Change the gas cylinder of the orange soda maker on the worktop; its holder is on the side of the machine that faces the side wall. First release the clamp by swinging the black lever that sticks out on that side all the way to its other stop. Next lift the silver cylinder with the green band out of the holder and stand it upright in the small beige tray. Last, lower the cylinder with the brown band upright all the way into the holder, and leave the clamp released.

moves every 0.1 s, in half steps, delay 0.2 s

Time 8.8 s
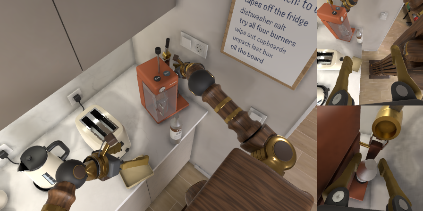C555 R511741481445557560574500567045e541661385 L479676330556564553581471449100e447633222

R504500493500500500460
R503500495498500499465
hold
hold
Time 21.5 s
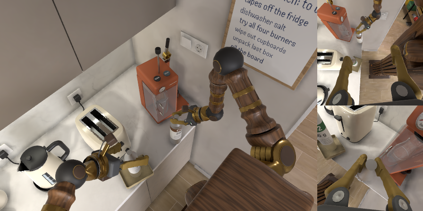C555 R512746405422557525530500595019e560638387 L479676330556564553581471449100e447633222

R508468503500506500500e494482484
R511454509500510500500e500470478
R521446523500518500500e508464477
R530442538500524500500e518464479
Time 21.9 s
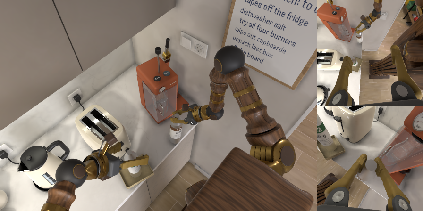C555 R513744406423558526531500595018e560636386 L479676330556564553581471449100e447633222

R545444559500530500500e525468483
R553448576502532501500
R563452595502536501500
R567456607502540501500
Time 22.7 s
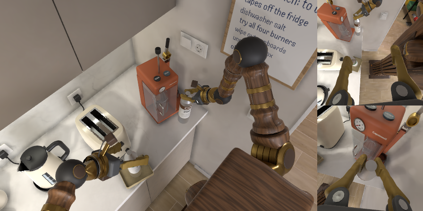C555 R528729431437558551563500578018e572624380 L479676330556564553581471449100e447633222

R527484595502536501500
R513486584502530501500
R492486576500522500500
R474484571
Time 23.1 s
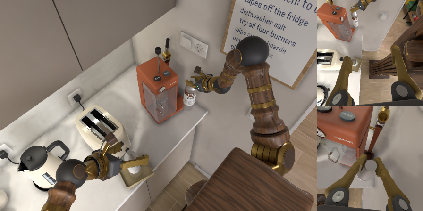C555 R534727449449558564578500562018e573624381 L479676330556564553581471449100e447633222

R451484570502502501500
R433486571502492501500
R426494572502486501500
R428502568502482501500
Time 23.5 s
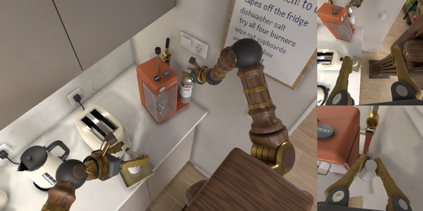C555 R528725463453558567582500557018e570629384 L479676330556564553581471449100e447633222

R438510560502484501500
R450512549502486501500
R462512537500490500500
R472510525500492500500
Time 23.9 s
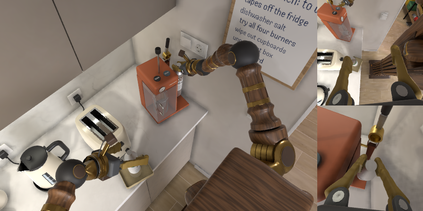C555 R517727474448558563577501564018e572636390 L479676330556564553581471449100e447633222

R481506514
R487504506502496501500
R492500497502496501500
hold
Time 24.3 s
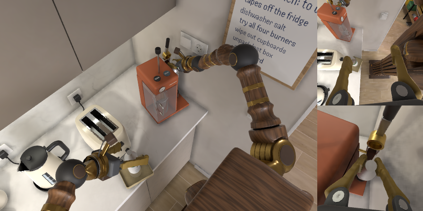C555 R513730480446558561575501566018e575644395 L479676330556564553581471449100e447633222

hold
hold
hold
hold
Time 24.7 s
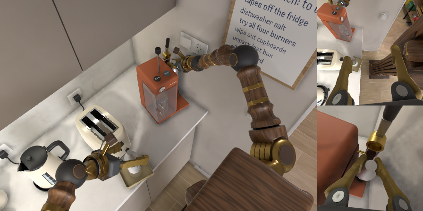C555 R512730481445558560574501567018e576646397 L479676330556564553581471449100e447633222

hold
R496494483
hold
hold
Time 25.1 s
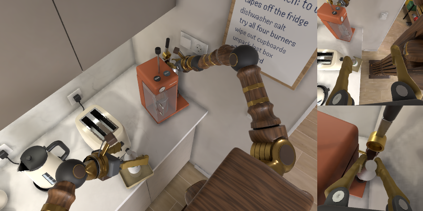C555 R512730481445558560574501567018e576646397 L479676330556564553581471449100e447633222

hold
hold
hold
R500498486499500497500
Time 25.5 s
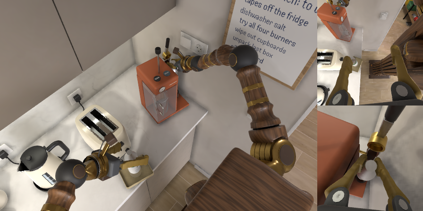C555 R512730481445558560574501567018e575645396 L479676330556564553581471449100e447633222

R499500483499500494500
R500504481497498493500
R500506481
R501508484
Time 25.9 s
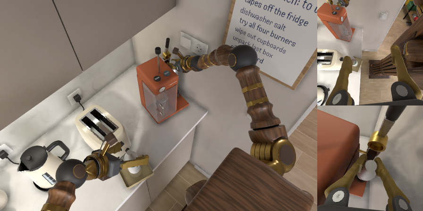C555 R512731480446559560574500567018e574645396 L479676330556564553581471449100e447633222

R501512487
R500514486
R497514486
R498510485
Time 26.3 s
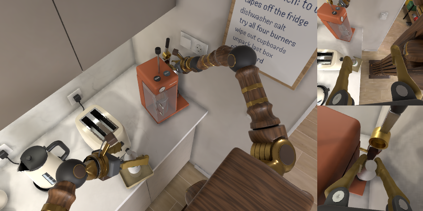C555 R512733480447560559574499567018e574646396 L479676330556564553581471449100e447633222

R500504486
hold
hold
hold
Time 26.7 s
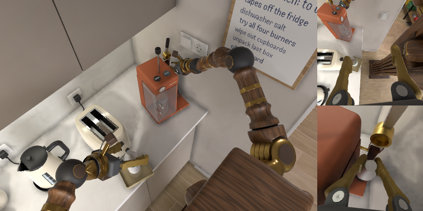C555 R512735480447560559574499567018e573648397 L479676330556564553581471449100e447633222

R501502487
R501510487
R501520487
R501524487
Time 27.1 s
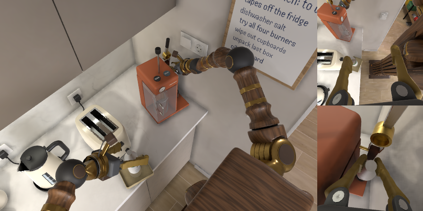C555 R512736480447560559574499567018e573648397 L479676330556564553581471449100e447633222

R501522487
R499518487500500500527
hold
R500506486
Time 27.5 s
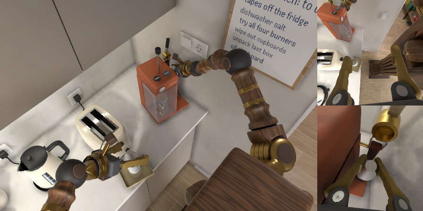C555 R512740480447560559574499567018e571651398 L479676330556564553581471449100e447633222

hold
hold
hold
hold
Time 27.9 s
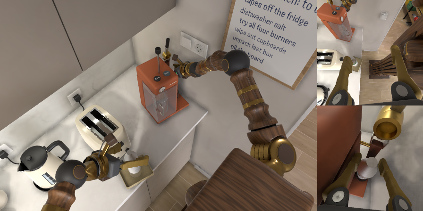C555 R512741480447560560574499567045e570652398 L479676330556564553581471449100e447633222

hold
hold
hold
R501500491
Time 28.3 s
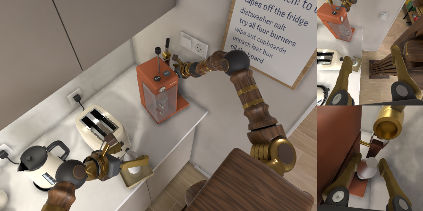C555 R512741480447560560574499567045e570652398 L479676330556564553581471449100e447633222

hold
hold
hold
hold
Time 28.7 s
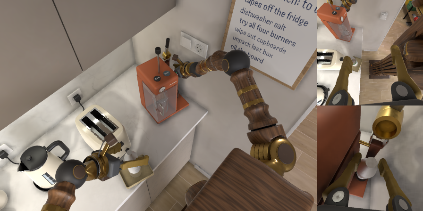C555 R512741480447560560574499567045e571652398 L479676330556564553581471449100e447633222

R506488483
R514476474
R528458459
R540446445
R557442429502500501500e512444474
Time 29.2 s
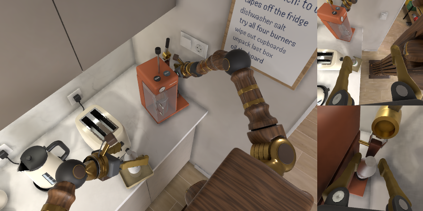C555 R513740480447560560574499567045e571650398 L479676330556564553581471449100e447633222

R569444418e513438468
R577452409502502501500e514440466
R581458407502502501500
R578466410503502502500
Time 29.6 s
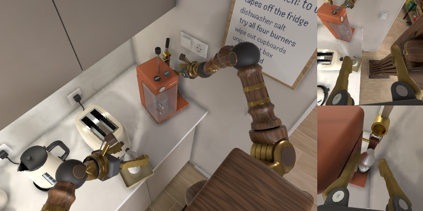C555 R521731470447560560575499567045e575637392 L479676330556564553581471449100e447633222

R571474417503502502500
R559480433
R545486448501502503500
R529492469
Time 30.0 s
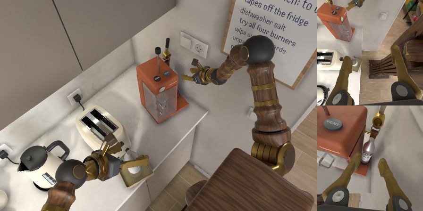C555 R533725456447558562576499566045e579626384 L479676330556564553581471449100e447633222

hold
R509498494
hold
hold
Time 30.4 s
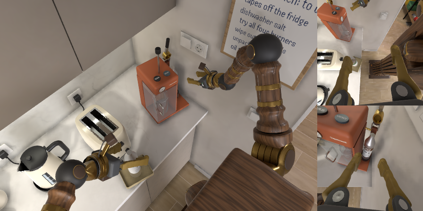C555 R539724449447557562576500565045e582623382 L479676330556564553581471449100e447633222

hold
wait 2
R506496499
hold
hold
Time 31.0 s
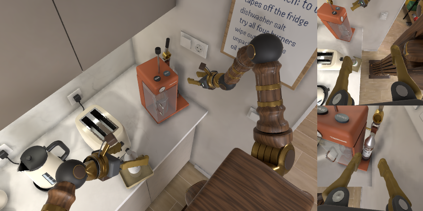C555 R539724449447557562576500565045e582622382 L479676330556564553581471449100e447633222

hold
hold
hold
hold
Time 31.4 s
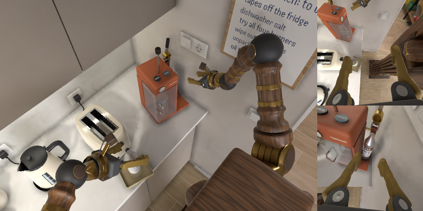C555 R539723449447557562576500565045e582622381 L479676330556564553581471449100e447633222

hold
hold
hold
hold
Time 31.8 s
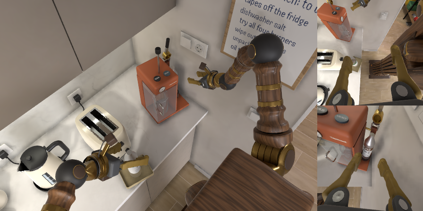C555 R539723449447557562576500565045e582622382 L479676330556564553581471449100e447633222

hold
hold
hold
hold
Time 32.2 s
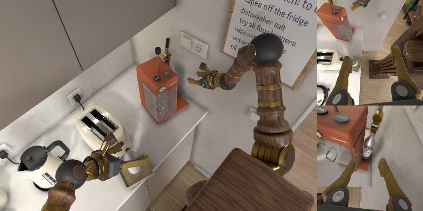C555 R539723449447557562576500565045e582622382 L479676330556564553581471449100e447633222

done
